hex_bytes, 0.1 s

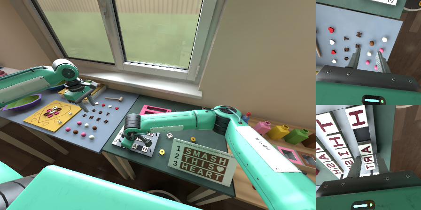R -153 557 275, -26 96 8, -30 0 -95, 37. L -367 396 404, 0 100 1, -30 1 -95, 40. Base. Camera 586, 0 69 73, 100 0 0

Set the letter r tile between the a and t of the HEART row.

7F07F779B7E880A7AAAA2800800800800800800A32800800800
